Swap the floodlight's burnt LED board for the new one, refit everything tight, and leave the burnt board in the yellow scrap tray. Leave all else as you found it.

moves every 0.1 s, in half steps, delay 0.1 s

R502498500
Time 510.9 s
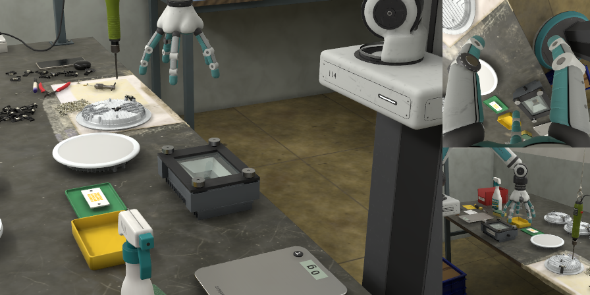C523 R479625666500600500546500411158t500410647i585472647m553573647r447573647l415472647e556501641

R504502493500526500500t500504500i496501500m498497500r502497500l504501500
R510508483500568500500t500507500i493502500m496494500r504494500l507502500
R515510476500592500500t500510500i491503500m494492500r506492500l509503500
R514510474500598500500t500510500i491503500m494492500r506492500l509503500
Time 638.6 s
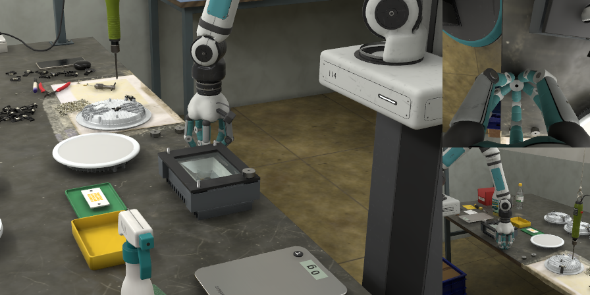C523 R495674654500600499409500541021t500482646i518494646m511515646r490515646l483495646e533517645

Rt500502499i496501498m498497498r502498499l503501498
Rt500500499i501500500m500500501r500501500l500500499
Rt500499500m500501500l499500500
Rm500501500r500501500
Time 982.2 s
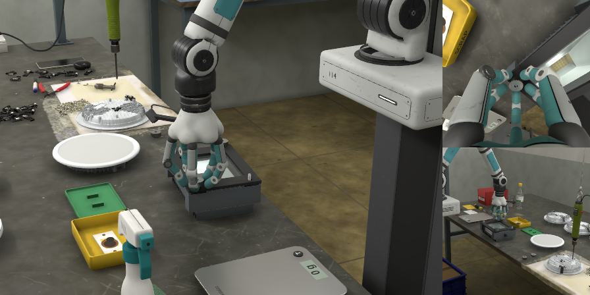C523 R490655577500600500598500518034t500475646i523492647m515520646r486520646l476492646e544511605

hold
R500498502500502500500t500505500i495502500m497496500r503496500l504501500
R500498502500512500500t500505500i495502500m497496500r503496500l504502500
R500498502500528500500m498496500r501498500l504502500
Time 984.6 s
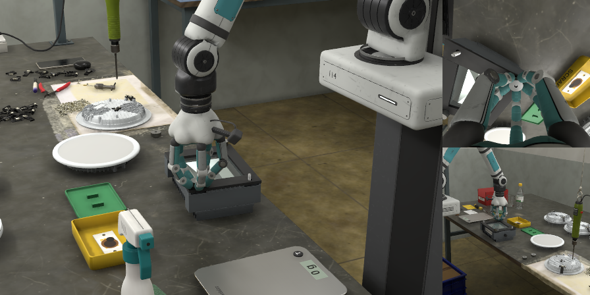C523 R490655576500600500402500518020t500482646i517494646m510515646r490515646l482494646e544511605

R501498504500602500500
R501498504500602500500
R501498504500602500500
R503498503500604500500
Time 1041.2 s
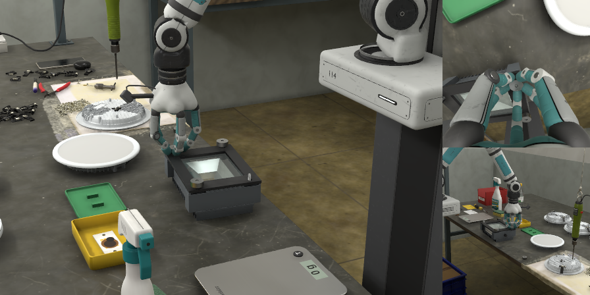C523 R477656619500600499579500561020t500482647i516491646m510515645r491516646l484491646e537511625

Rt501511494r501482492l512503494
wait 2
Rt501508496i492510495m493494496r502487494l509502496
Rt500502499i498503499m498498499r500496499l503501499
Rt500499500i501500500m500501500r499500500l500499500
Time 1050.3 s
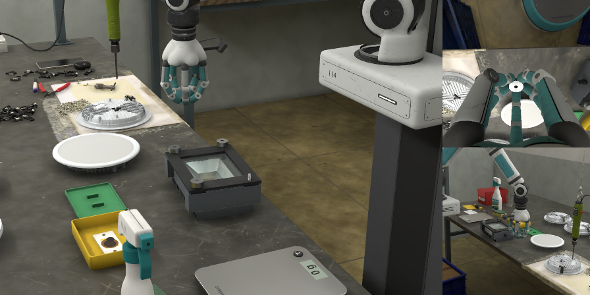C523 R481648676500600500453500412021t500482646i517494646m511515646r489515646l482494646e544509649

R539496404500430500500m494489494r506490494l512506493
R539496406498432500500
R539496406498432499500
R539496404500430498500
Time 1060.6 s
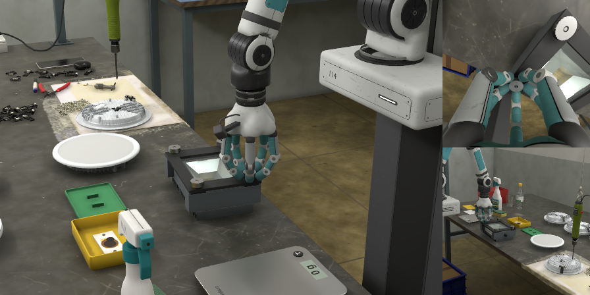C523 R516655585500600500492500600026t500479646i520494646m512517647r487518646l480494647e557502609

R500498502500396500500t500499500i503499500r499501500l498499500
R500498502500396500500t500498501
R500498502500396500500r499501501
R500498502500396500500
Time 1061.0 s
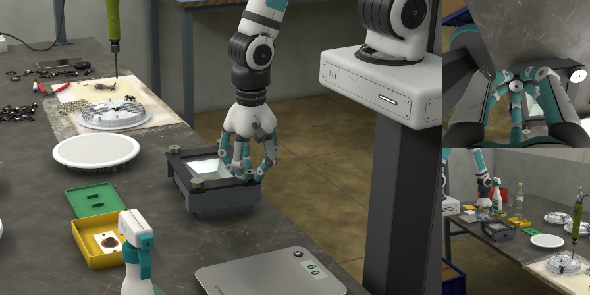C523 R516655585500600500424500564032t500477646i523493646m514520647r486519646l477493647e557502609

R500498502500396500500
R500498502500396498500
R500498502500396498500
R501498504498396500500
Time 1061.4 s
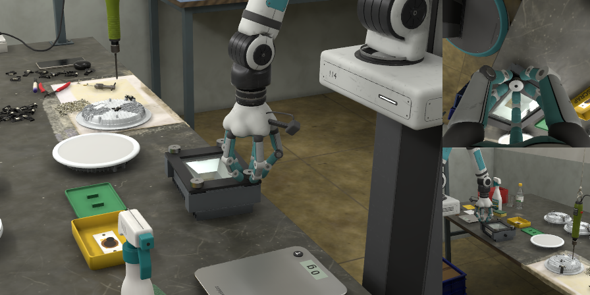C523 R516655585500600500400500501033t500475646i523492646m514520647r485520647l477493647e557502609

R503498503498396500500
R500498502500396500500
R500498502500396500500
R500498502500396500500
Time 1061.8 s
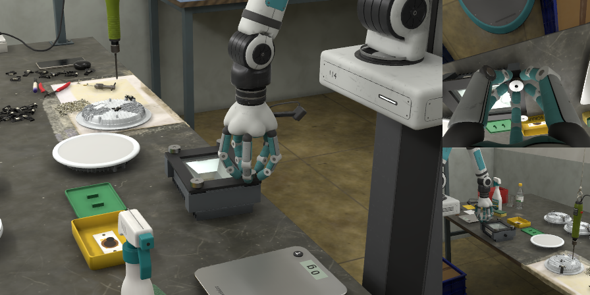C523 R517655585500600500429500430033t500475646i523492646m514520647r485520647l477493647e557502609

R500498502500396500500t500499500
R500498502500396500500
R502500501500396500500
R502498501498396500500
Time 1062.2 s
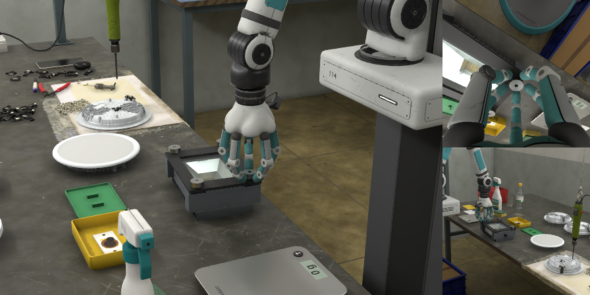C523 R516655585500600500510500401034t500475646i523492646m514520647r485520647l477493647e557502609

R501498504498396500500
R501498504500396500500
R500498502500396500500
R500498502500396500500
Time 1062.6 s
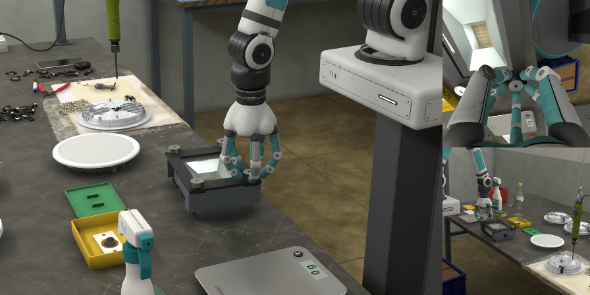C523 R516655585500600500578500437034t500475646i523492646m514520647r485520647l477493647e557502609

R500498502500396500500
R500498502498398500500
R500498502498428500500
R500498502500470500500
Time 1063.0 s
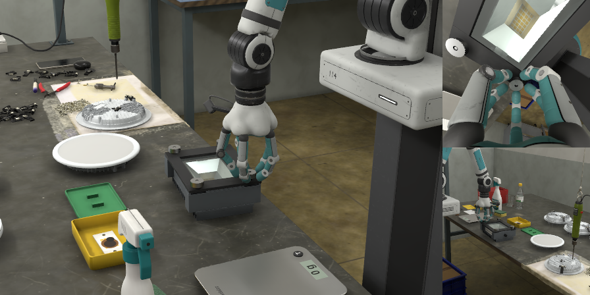C523 R516655585500600500599500511034t500475646i523492646m514520647r485520647l477493647e557502609

hold
hold
R503500503m500499500r501499500l501500500
Rt500504500i497501501m498496500r503496500l504501500
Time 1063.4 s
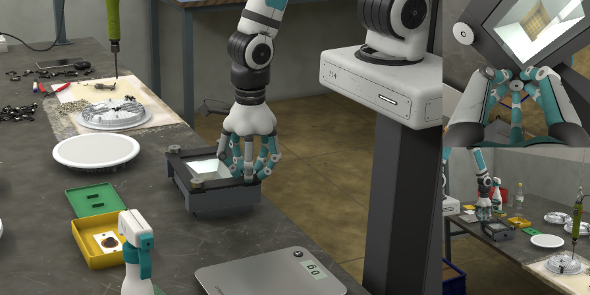C523 R516654585500600500597500524034t500475646i523492646m514520647r485520647l477493647e557502609

R502498501500502500500m497496500r503495500l505501500
R500498502500506500500t500505500i496501500m497496500r503495500l505502500
R500498502500522500500t500505500i495502500m497496500r503495500l505502500
R500498502500542500500t500505500i495502500l504501500
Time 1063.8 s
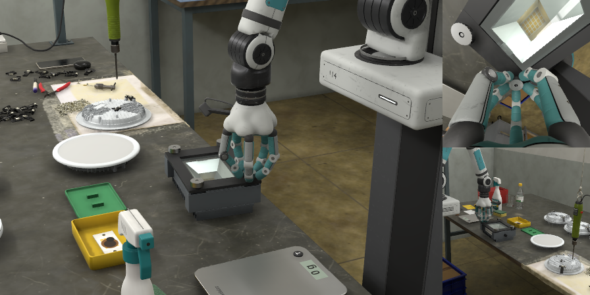C523 R516655585500600500598499520024t500479647i520493647m512516647r488516647l481494647e558502609

R500498502500568500500t500501499i497501499m498497498r503497498l504501498
R500500502500590500500t500504497i493502496m494493495r505492495l509502495
R500500502500600502500t500507496i490503494m492491494r507490493l511502494
R500498502500602502500t500508496i489504493m492491493r507489493l513502493
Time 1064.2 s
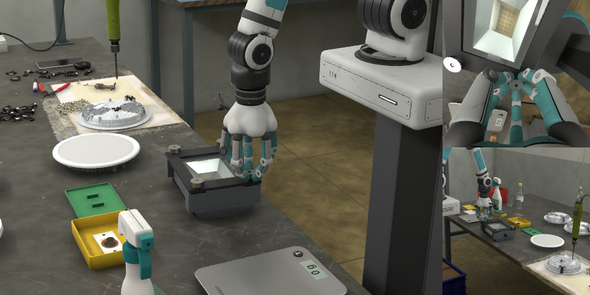C523 R516655585501600500593500464021t500480646i518494647m511515647r490514647l482495647e557502609

R501498504500604500500t500509496i488505493m491490493r508488492l514503493
R501498504500604500500l514503492
R501498504500602500500l514502492
R501498504500602500500
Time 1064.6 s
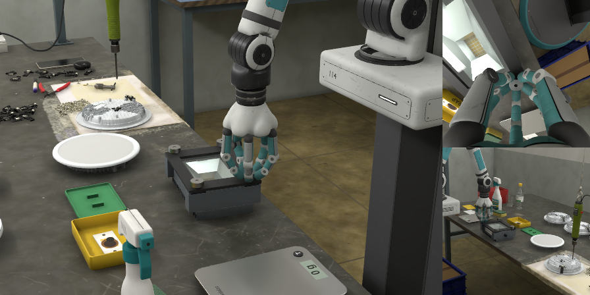C523 R516655585500600500541500409020t500481646i518494646m510514646r490514647l483495646e557502609

R503498503500604500500
R503498503500604500500
R503498503500602500500
R503498503500602500500
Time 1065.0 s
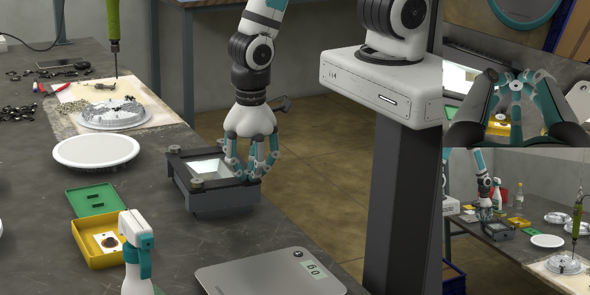C523 R516655585500600500465500406020t500481646i518494646m510515646r490514647l483495646e557502609

R503498503500602500500
R503498503500602500500
R503498503500604500500
R502498501500604500500
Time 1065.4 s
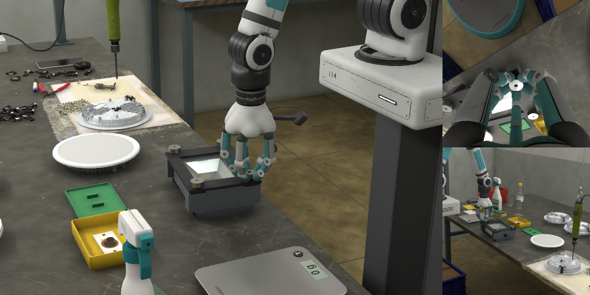C523 R516655585500600500409500457020t500481646i518494646m510515646r490514647l483495646e557502609

R502498501500602500500
R502498501500602500500
R502498501498602500500t500508495i489505494m493490493r507488492l514501493
R502498501498602500500
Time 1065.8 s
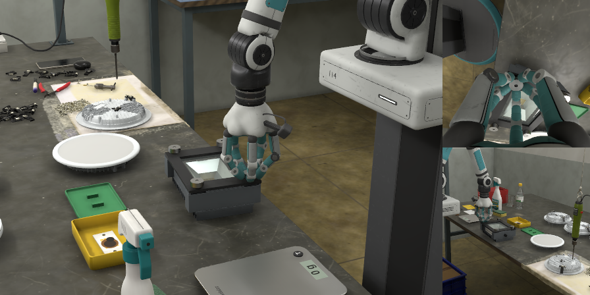C523 R516655585500600500406500534020t500481646i518494646m510515646r490514647l483495646e557502609

R502498501500604500500
R502498501500604500500
R502496500500602500500
R502496500500602500500
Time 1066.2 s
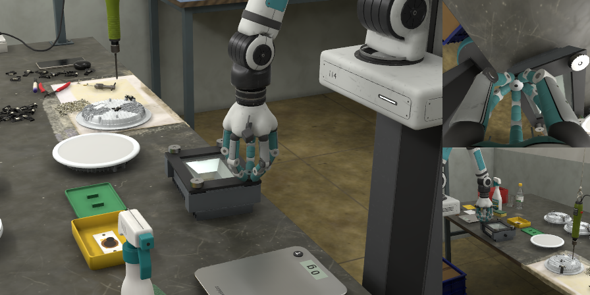C523 R516655585500600500457500590020t500481646i518494646m511515646r490514646l483495646e557502609

R502498500500602500500
R502498500500604500500
R502496501500602500500
R500496502498572500500
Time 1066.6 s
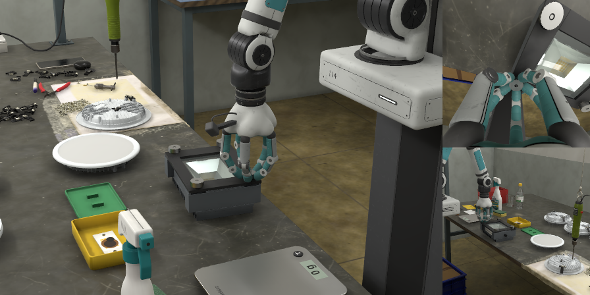C523 R517655585501600500533499595020t500481645i518494646m511515646r490514646l483495646e557502609

R500498500498530500500
R500496500500506502500t500506497i492504495m495492496r505491495l511500495
Ri493504496m495493496r505492495l510500495
hold
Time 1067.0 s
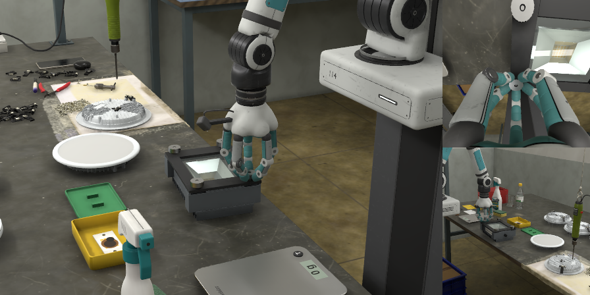C523 R517655585500600500553500585021t500481646i518494646m511515646r490514646l483494646e557502609

Rt500505498l509501496
Rt500502499i497502498m498497498r502496498l504500498
R500498502500498500500t500500499i500499500m501500500r500499500l500499500
R500498502500490500500t500499500r499500500
R500498502500478500500i501500500m500501500r500501500l499500500
R500498502500450500500t500499500i501500500m500501500r500501500l499500500
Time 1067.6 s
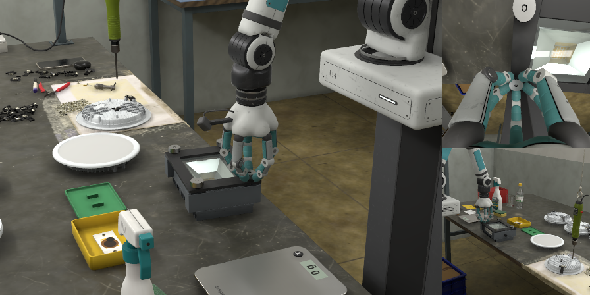C523 R517655585500600500550500586023t500479646i519494646m512516646r489515647l482494647e557502609

R500498502500418500500t500498500i502499500m501502500r499502500l498499500
R500498502498400499500t500497500i503499500m502502500r498503499l497499500
R502498501498396499500t500498500
R500500502500396500500m502502500r498503500l497499500
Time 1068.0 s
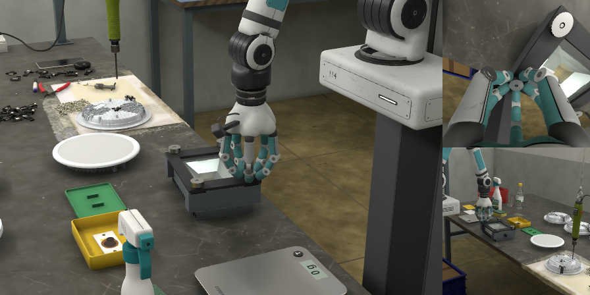C523 R516655585500600500508500600027t500478646i521493646m512517647r488516647l480493647e557502609

R500500502500396500500t500499500i502499500m501502500
R500498502500396500500m501502500r499502500
R503498503500396500500t500499501l499500500
R503498503500396500500l499500500
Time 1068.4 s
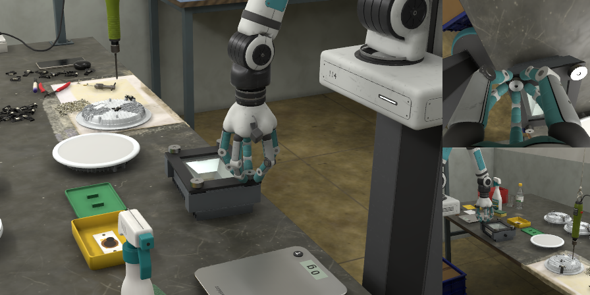C523 R516655585500600500427500569032t500476646i523492646m514520647r486519647l477492647e557502609

R500498502498396500500
R500498502498396500500
R500498502500396500500
R500498502500396500500
